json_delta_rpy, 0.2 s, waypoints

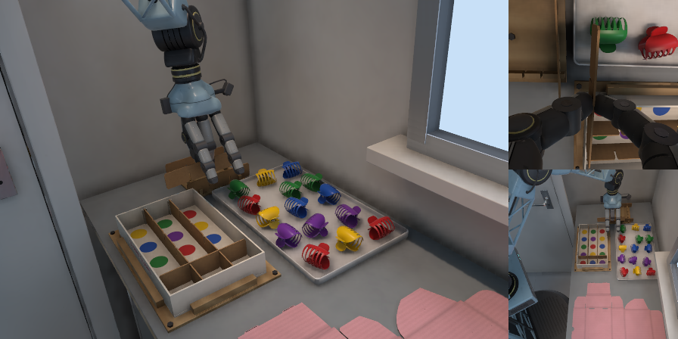R 754 147 112, -5 -9 -100, -49 -87 10, 0, tips 0 -11 175, 30 106 171, 0 8 177, -30 106 171. Base. Camera 47 -392 527, 77 45 -46, 47 -88 -8

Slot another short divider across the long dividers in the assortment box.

{"arm": {"position": {"x": -115.3, "y": -59.1, "z": 0.0}, "rotation": {"roll": 0.4, "pitch": 0.6, "yaw": -0.1}, "thumb": {"thumb_x": 0.0, "thumb_y": 20.4, "thumb_z": -10.9}, "index": {"index_x": 0.0, "index_y": -2.5, "index_z": 1.5}, "middle": {"middle_x": 0.0, "middle_y": -31.0, "middle_z": -18.2}, "ring": {"ring_x": 0.0, "ring_y": -10.1, "ring_z": 4.5}}, "base": {"forward": 0.4, "left": 0.0, "turn_left": 0.0}}
